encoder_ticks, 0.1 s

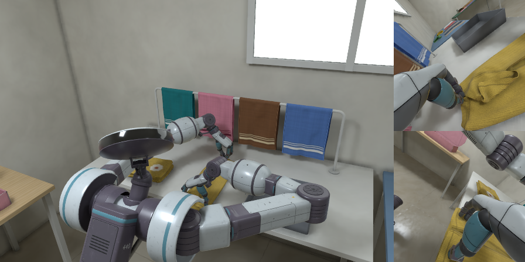R joints 121 50 -92 128 92 -51 -13, 536 -15 826, 1 0 -100, 2 100 0, 92, tips 21 2 153, 30 114 154, 6 115 154. L joints 118 15 -75 47 107 -73 -65, 953 -6 844, 6 0 -100, 2 100 0, 0, tips 21 -54 153, 30 -68 156, 6 -56 152. Torso joints 290. Base. Camera -527 -597 1816, 79 42 -44, 44 -90 -4
3429,2619,1000,3509,3095,1468,1899,92,21,2,153,30,114,154,6,115,154,3391,2223,1190,2587,3271,1213,1307,0,21,-54,153,30,-68,156,6,-56,152,290,0,0,2048

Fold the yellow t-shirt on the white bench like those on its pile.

3429,2618,1000,3509,3095,1467,1899,92,21,2,153,30,114,154,6,115,154,3391,2245,1192,2637,3260,1231,1328,0,25,-80,142,29,-48,147,7,-52,150,290,0,0,2048
